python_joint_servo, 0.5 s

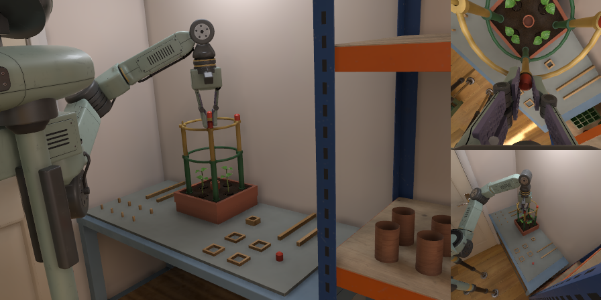R joints -38 112 66 85 68 114 86, 710 -77 317, 0 -1 -100, 61 -79 0, 16. Torso joints 618. Base. Camera -314 -734 543, 83 50 -25, 50 -87 -7
arm.servo_j([-0.659, 1.953, 1.155, 1.481, 1.187, 1.987, 1.496])
arm.gripper.move(0.016)
torso.move(0.618)
base.move(0.000, 0.000, 0.000)

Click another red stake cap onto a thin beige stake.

arm.servo_j([-0.661, 1.938, 1.167, 1.495, 1.194, 1.975, 1.494])
arm.gripper.move(0.000)
torso.move(0.617)
